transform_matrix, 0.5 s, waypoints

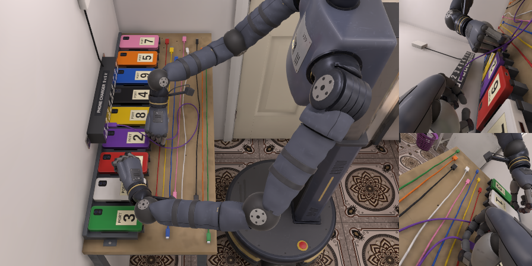R 517 49 21, 5 0 -100, -1 100 0, 0, tips 17 38 106, 19 50 109, 7 45 62, -10 43 55, -22 42 50. L 632 195 80, 64 -42 -64, 2 85 -53, 1, tips 17 -35 106, 18 -58 108, 6 -43 74, -10 -40 66, -21 -39 59. Base. Camera 368 805 1144, 2 -58 -82, -100 -3 0
right matrix: -0.999 -0.012 0.048 0.517 -0.012 1.000 0.002 0.049 -0.048 0.001 -0.999 0.021; gripper: 0.000; thumb: 0.017 0.038 0.106; index: 0.019 0.050 0.109; middle: 0.007 0.045 0.062; ring: -0.010 0.043 0.055; little: -0.022 0.042 0.050
left matrix: -0.767 0.019 0.641 0.632 -0.330 0.845 -0.420 0.195 -0.550 -0.534 -0.643 0.080; gripper: 0.001; thumb: 0.017 -0.035 0.106; index: 0.018 -0.058 0.108; middle: 0.006 -0.043 0.074; ring: -0.010 -0.040 0.066; little: -0.021 -0.039 0.059
base: 0.000 0.000 0.000

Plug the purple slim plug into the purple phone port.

right matrix: -0.999 -0.012 0.048 0.525 -0.012 1.000 0.002 0.049 -0.048 0.001 -0.999 0.019; gripper: 0.001; thumb: 0.019 0.048 0.100; index: 0.022 0.039 0.100; little: -0.022 0.042 0.051
left matrix: -0.767 0.018 0.641 0.632 -0.329 0.847 -0.418 0.195 -0.550 -0.532 -0.644 0.079; gripper: 0.000; middle: 0.006 -0.044 0.074
base: 0.000 0.000 -0.001
